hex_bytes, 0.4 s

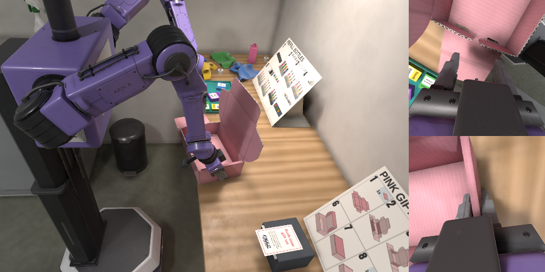R 115 752 647, 44 88 17, 33 2 -94, 19. L 12 665 897, 11 99 -12, -86 4 -52, 60. Base. Camera 1632, 5 66 75, 100 -7 0

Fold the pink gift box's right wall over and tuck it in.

8107FE7F28057F5807E8F57181D75A7BD9A82745C6800800800
